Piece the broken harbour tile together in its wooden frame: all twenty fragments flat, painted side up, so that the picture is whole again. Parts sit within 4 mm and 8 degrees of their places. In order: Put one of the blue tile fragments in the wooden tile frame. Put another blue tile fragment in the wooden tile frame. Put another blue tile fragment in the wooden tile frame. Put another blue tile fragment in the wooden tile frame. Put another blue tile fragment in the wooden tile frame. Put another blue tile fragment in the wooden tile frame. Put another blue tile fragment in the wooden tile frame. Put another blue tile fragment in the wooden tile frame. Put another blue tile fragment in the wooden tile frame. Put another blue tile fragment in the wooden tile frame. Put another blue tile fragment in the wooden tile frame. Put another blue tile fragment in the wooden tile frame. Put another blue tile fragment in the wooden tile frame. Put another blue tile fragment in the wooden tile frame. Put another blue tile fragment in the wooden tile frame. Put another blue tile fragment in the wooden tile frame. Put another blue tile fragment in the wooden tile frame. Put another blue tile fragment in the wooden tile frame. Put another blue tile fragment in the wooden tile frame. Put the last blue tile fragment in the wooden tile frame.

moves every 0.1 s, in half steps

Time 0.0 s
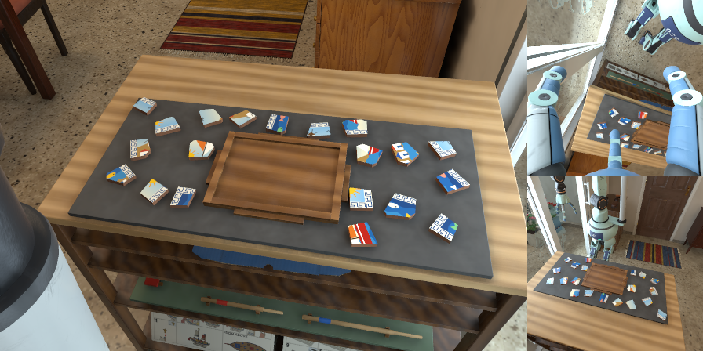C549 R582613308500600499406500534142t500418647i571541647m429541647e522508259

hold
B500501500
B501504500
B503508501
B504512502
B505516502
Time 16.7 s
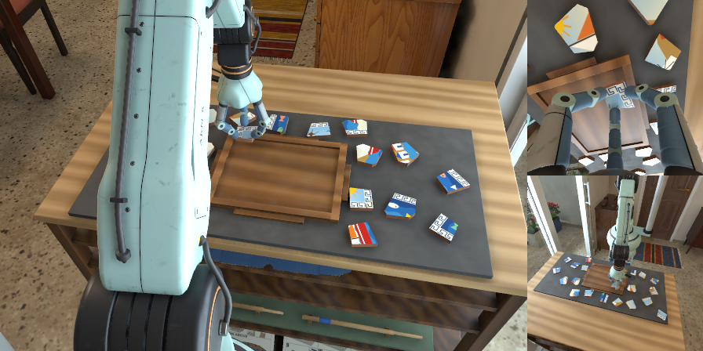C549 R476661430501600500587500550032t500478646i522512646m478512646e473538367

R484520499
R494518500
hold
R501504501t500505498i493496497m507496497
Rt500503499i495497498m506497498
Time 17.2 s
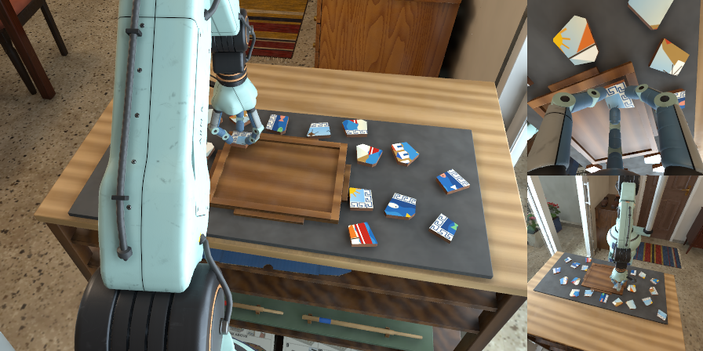C549 R474665430500600500589500546032t500478646i522512646m478512646e472540368

R500500500
R500500500500502500500i495498498m505497498
Rt500502499i496498498m504498498
R500504503500504500500i496499499
R500510503i497499499m504498499
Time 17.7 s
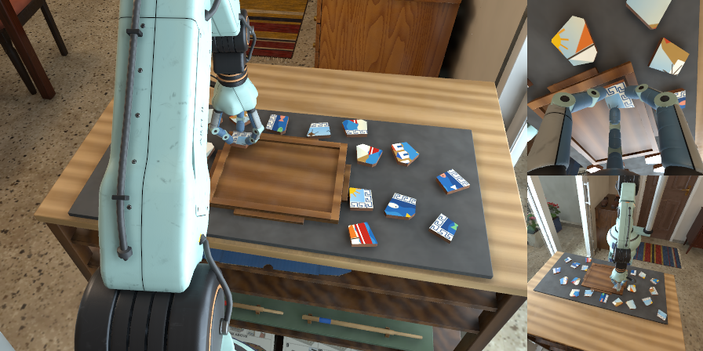C549 R474665431500600500590500544032t500477646i522512646m478512646e472541369

R501514501m503499499
R499514501
R497512503t500501500
hold
hold
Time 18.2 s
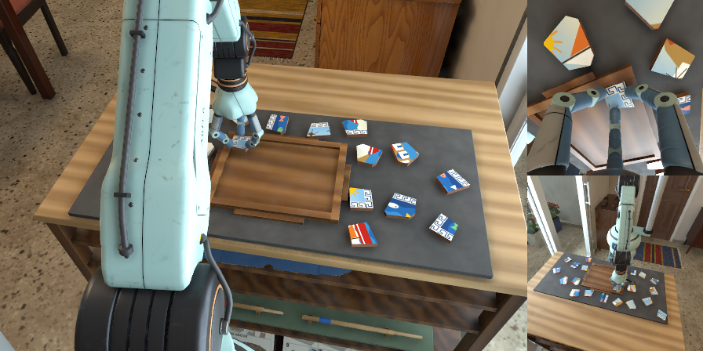C549 R474668431500600499590500544032t500477646i521512646m478512646e472543370

Ri498499499
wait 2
Rt500498500i501501500m500501500
R500498500t500492501i505504501m495503501
Rt500488501i509505501m491505501
R500496500i508505501
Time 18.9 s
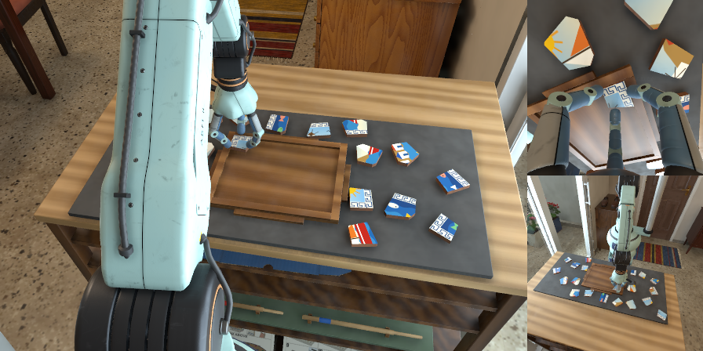C549 R474668431500600500590500544043t500470647i526515646m475515646e472542370

R500488500t500495500
R497478500
R483468501
R463464501
R435476502500498500500
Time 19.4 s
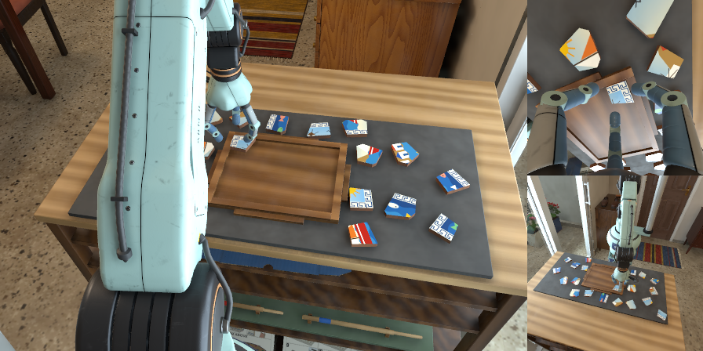C549 R470661431500600500590500544054t500465647i530518647m470517647e470539367

R408492502
R387500504500498500500
R371500506500498500500
R364500504500496500500
R368502503
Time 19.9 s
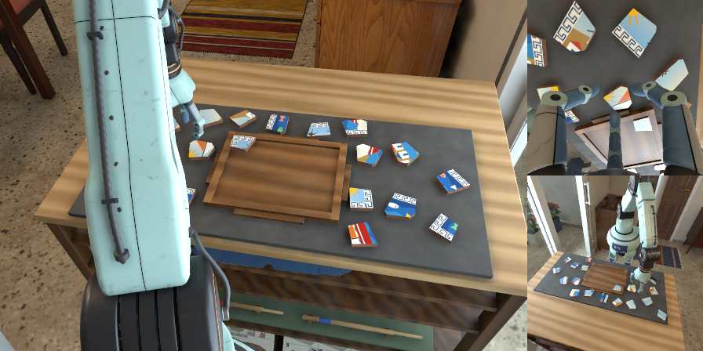C549 R439660432501600500589499546054t500465647i530518647m470517647e456540368

R385508502
R407514503
R438522502500498503500
R465530503
R486534500
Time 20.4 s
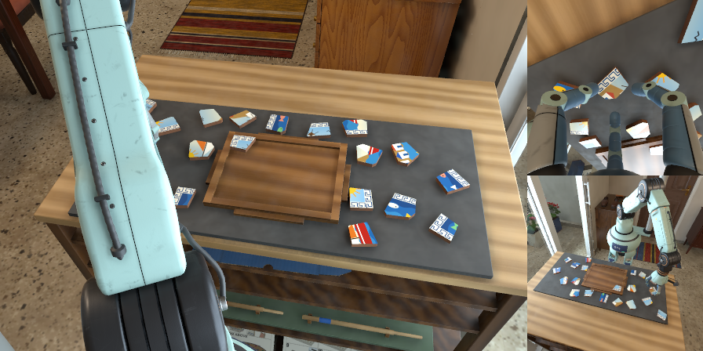C549 R417665432500600500588500547054t500465647i530518647m470517647e445547371

R494530500500500500500
R500526500
R501518501
R503510500
R500504500
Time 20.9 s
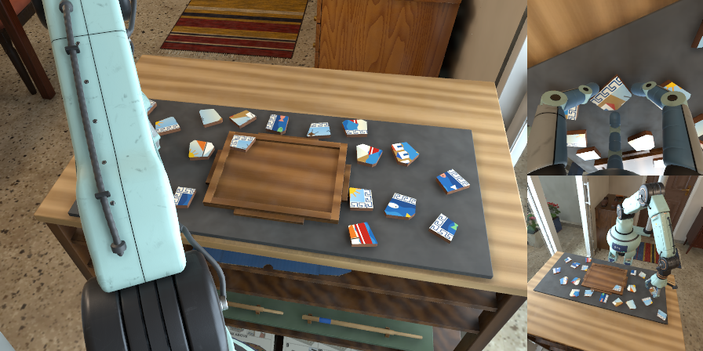C549 R417671432500600500588500547054t500465647i530518647m470517647e444550373

hold
hold
Rt500505500i496497500m505498500
hold
Rt500505500i496497500m505497500
Rt500505500i496498500m505497500
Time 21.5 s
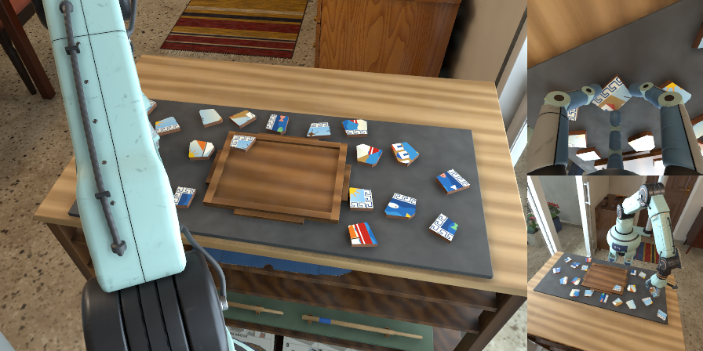C549 R417671432500600500588500547046t500469647i527515647m473516647e444550373

Rt500501500i496498500m500499500
Rt500501500i499500500m502499500
Rt500505498i496498498m506496497
Rt500508497i493496497m510494496
Rm509495497
hold
R500502500i495497498m506496498
Rt500504499i493497498m508496497
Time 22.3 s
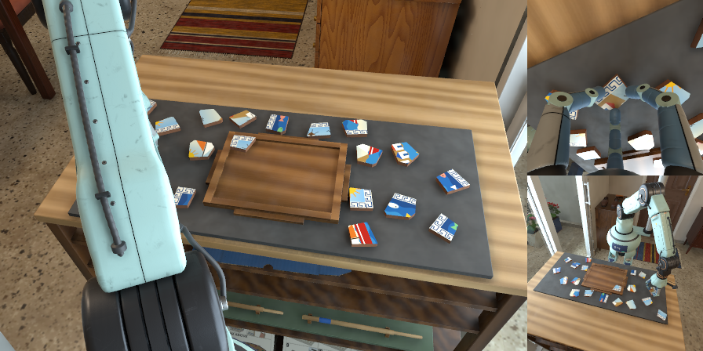C549 R417671432500600500588500547036t500475645i523513645m477513646e444550373

R500500500t500505499i492496498m509495497
Ri491495497m510494496
R500498500
Rt500503499i495498498m506497498
R499496499i495498498
hold
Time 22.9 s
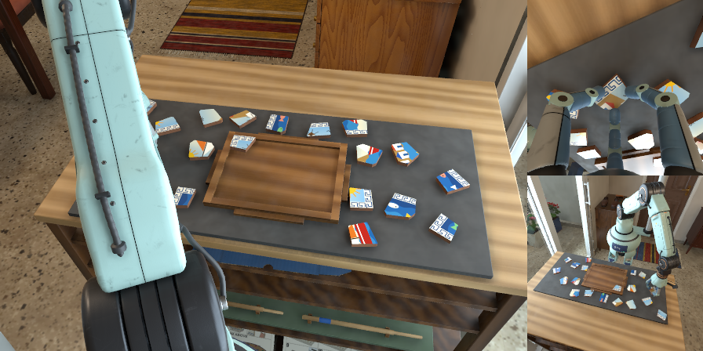C549 R417670432500600500588500547035t500475646i522512646m477513646e444549372

R500496500
R501490501
R503484500
R517476497500504500500
R535468492500508500500
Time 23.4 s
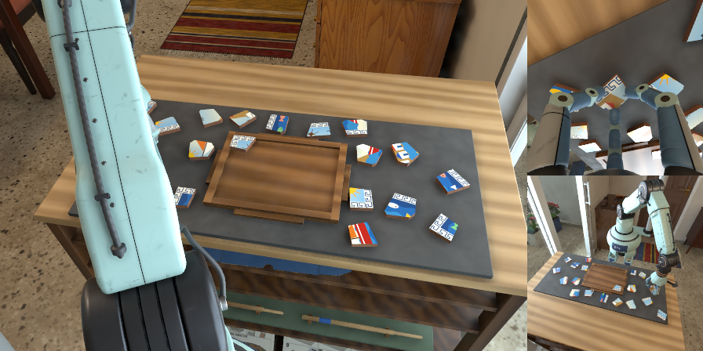C549 R419666432500600500589500545035t500475646i522512646m477513646e445547371

R565464484500512500500
R591468479500518500500
R612480474500524500500
R625494472500526500500t500504498i494497497m508496497
R629500470499528499500i495498498m507497498
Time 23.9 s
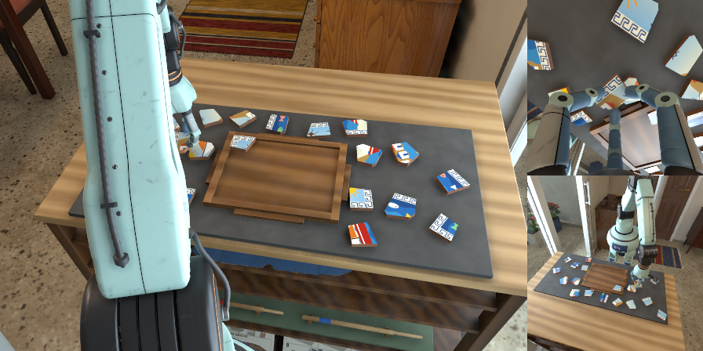C549 R447660426500600500596500527035t500475646i522512645m477513646e458537365

R631500469499528499500t500503499
R612500474499522499500t500504499i494497498m508496497
R591502479499518499500t500505498i493496497m509495496
R560508485500514497500t500506498i492496497m510495496
R535516492500508497500
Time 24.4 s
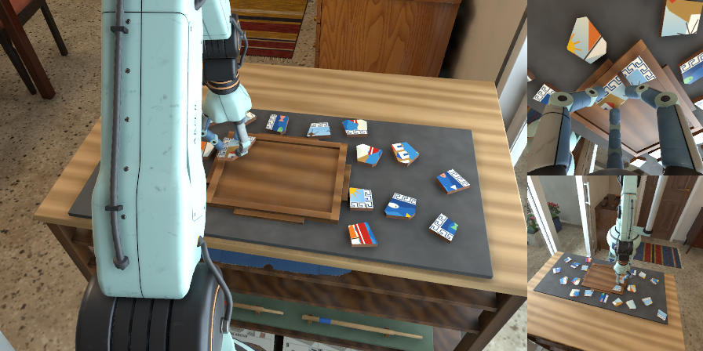C549 R472662420500600500600500509035t500475646i522512645m477513646e471533362

R514520497t500503499i495498498m506497498
R504516501
R500508500
R500504500
hold
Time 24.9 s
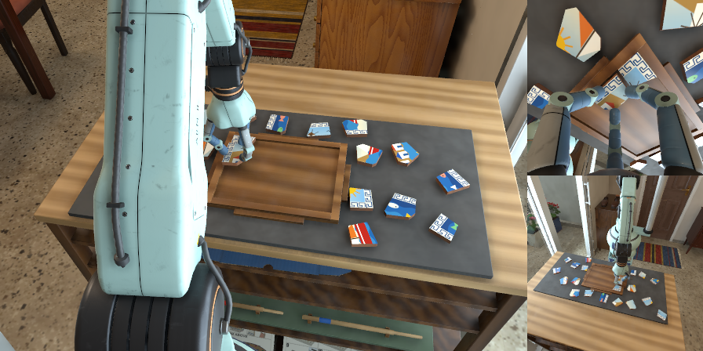C549 R473665420501600499600499509035t500475646i522512645m477513646e472535363

R500500500
hold
R501502501t500502499i496499499m505498498
R503504503i497499499
R501510501m504498498
R500514500t500501500m504498499
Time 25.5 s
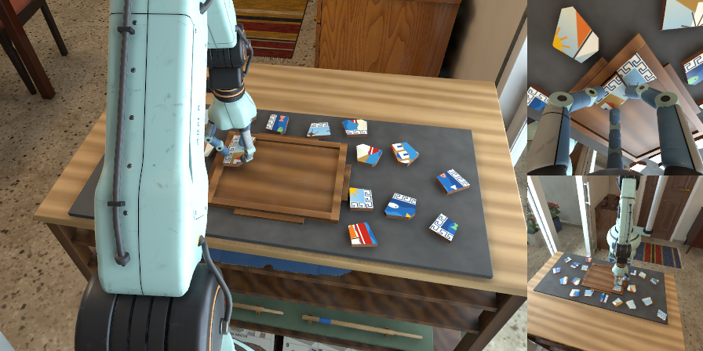C549 R473666420501600499600499509036t500475645i522512646m477513646e472536364

R499512501i498499499
R499508504
hold
Rm503499499
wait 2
Rt500500499i499501500m502499499
R499498501t500495500i504503501m497502500
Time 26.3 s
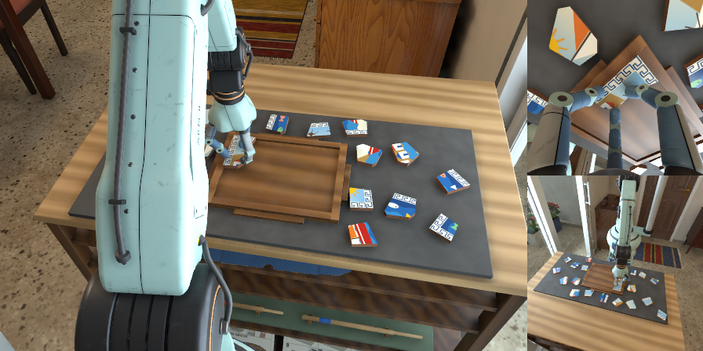C549 R473668421501600499600499509036t500474646i522512645m477513646e472537365

Rt500489501i509506501m491506500
R500496500t500488501i511507501m489507501
R501488499
R499478499
R484470496i502501500
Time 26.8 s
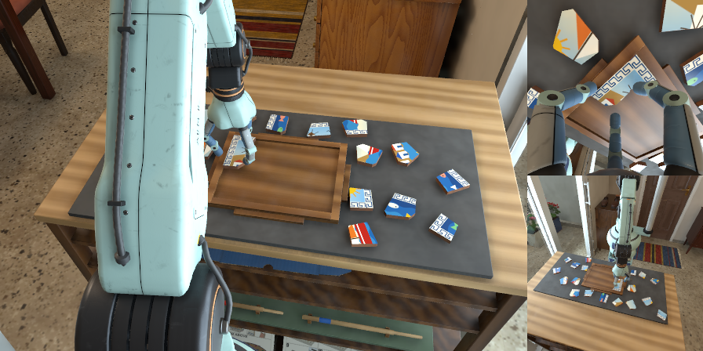C549 R473665421501600500600499509061t500461647i533519647m467519647e472536364

R466468495500498500500
R440478493500494500500
R418492491499492501500
R399500488499490501500
R385502485500490500500
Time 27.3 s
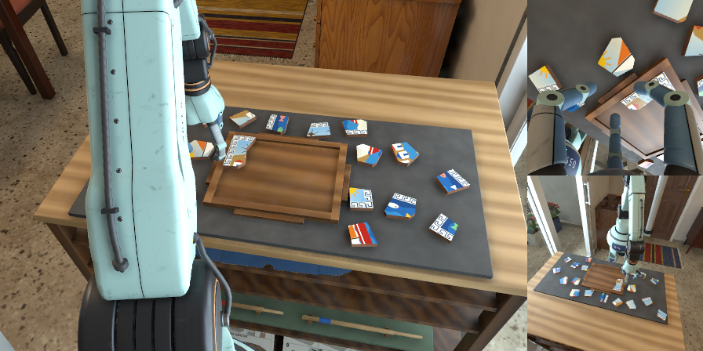C549 R455660418501600499599500514062t500461647i534520647m467519647e464532361

R381500484501490501500
R381500484500490503500
R382500485499490501500
R382502485500490500500
R396506488501490501500
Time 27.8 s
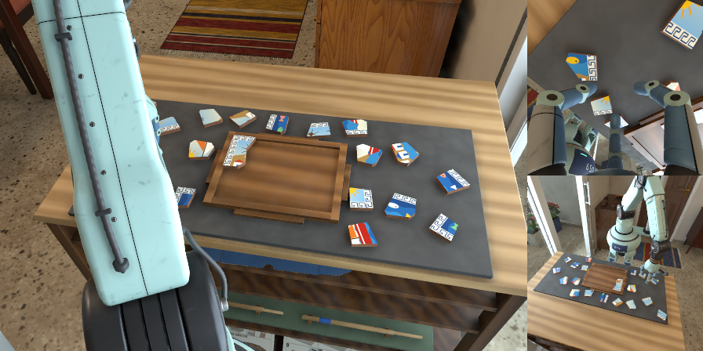C549 R423661414501600500597499524062t500461647i534520647m467519647e448534360

R418514488500492503500
R443522493
R467530497499498501500
R487532499
R497532500
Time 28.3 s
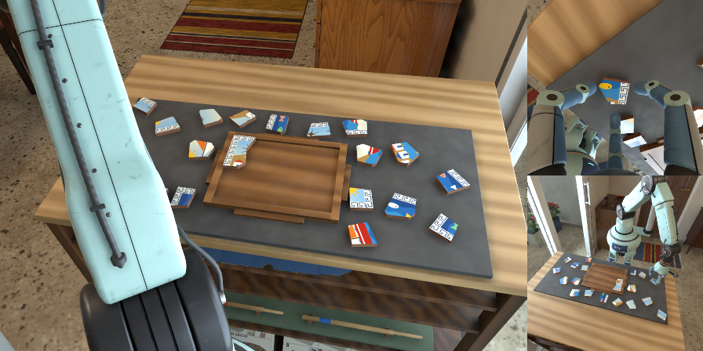C549 R409667412501600499596500528062t500461647i534520647m467519647e440539363

R501524501
R500518500
R500510500
hold
hold
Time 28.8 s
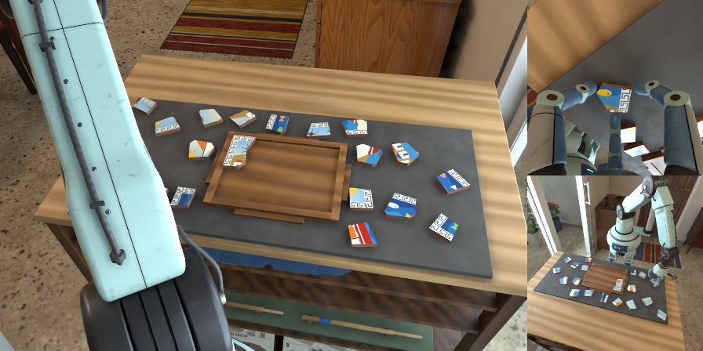C549 R409671412500600500596500528062t500461647i534520647m467519647e440541365

hold
Rt500505500i496498500m504497500
hold
Rt500505500i496497500m504497500
Rt500505500i496497500m505497500
Rt500501500i496498500m501500500
Rt500501500i499499500m502499500
Rt500505499i495497499m506496498
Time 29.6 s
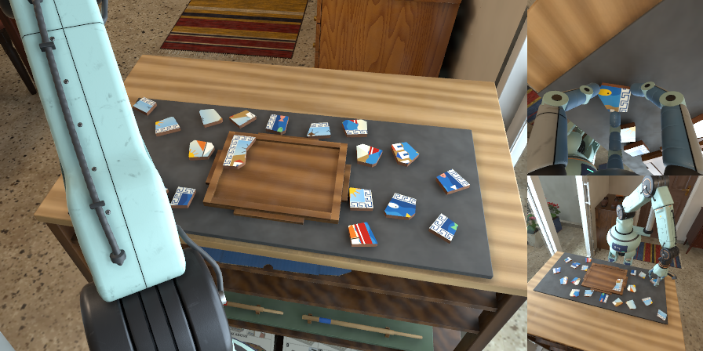C549 R409671412500600500596500528052t500466647i529517647m470517647e440541365

Rt500507498i493496498m509495497
Rt500507498i492496497m509495497
hold
R500502500t500505499i494496498m507496498
R499502501t500503499i494496498m507496498
R499500501t500504499i493496498m508496498
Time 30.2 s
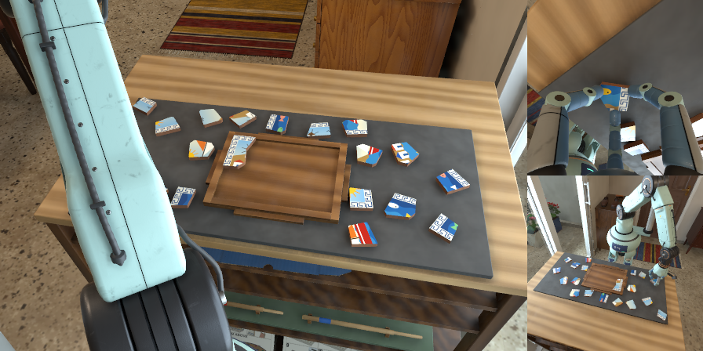C549 R409671412500600499596500528042t500472645i525515645m474515646e440541364

Rt500505499i492495498m509495498
R500498500i491495497m510495497
R500496500
hold
R500496500
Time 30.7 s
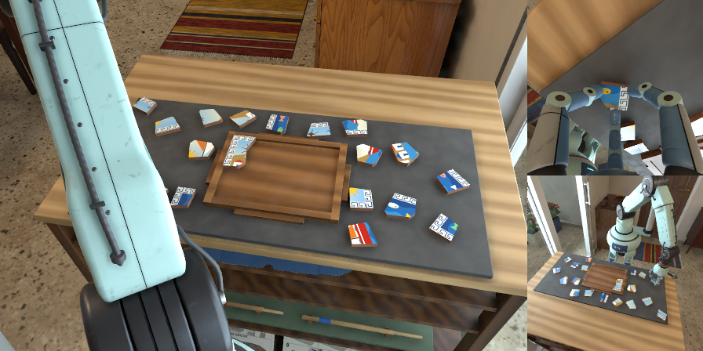C549 R409670412500600499596500528041t500472646i526514646m475514646e440541364

R500492500
R500488500
R507482498500492500500
R517472497500480500500
R535466495500462500500
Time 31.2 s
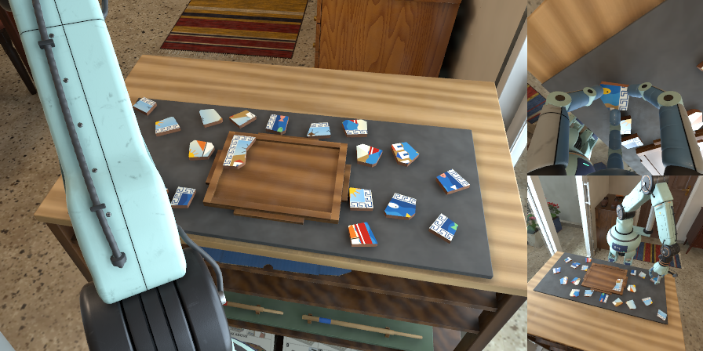C549 R411666412500600500594500534041t500472646i526514646m475514646e442538362

R556468493500442500500
R573476492500424500500
R586488490500410500500
R594496490500402500500
R594500490501400499500
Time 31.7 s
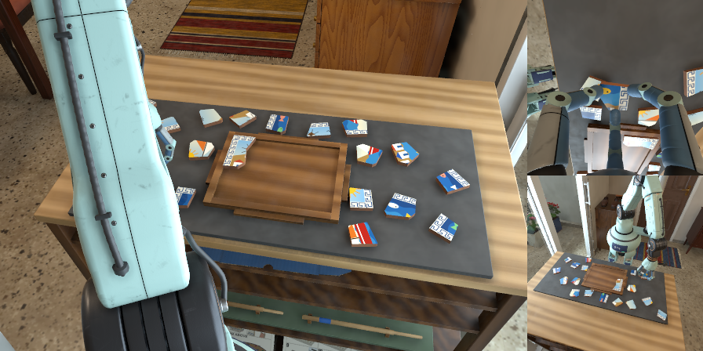C549 R431660410499600500547500588041t500472646i526514646m475514646e453531358

R593500489500400497500
R596500488500398497500
R594500490500400500500
R593500489499400499500
R586500490500406497500
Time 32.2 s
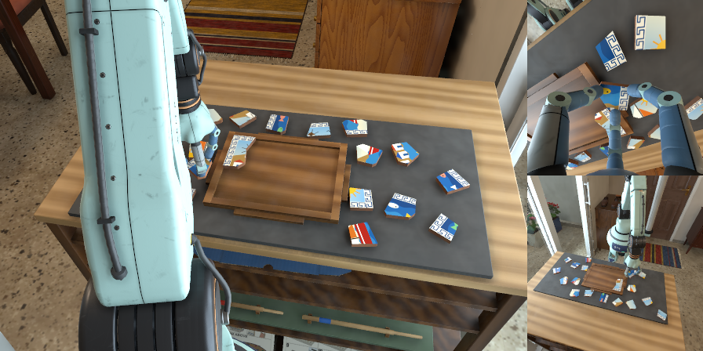C549 R457661407499600500457500590041t500472646i526514646m475514646e465527355

R575500491501420499500
R555504494500440500500
R534512496499462499500
R518518498500478497500
R506518500
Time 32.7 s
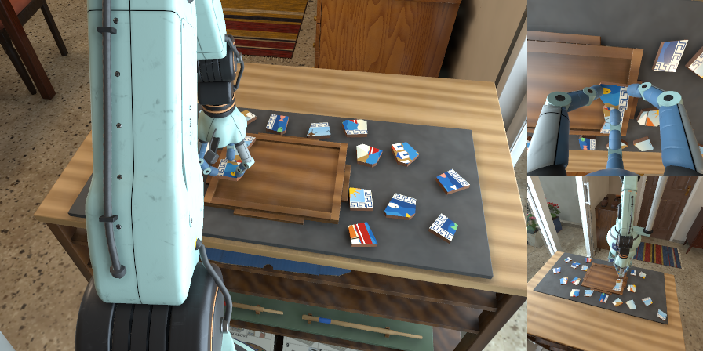C549 R470663406500600500420500559041t500472646i526514646m476514646e471528355

R500512500
R500506500
hold
hold
hold
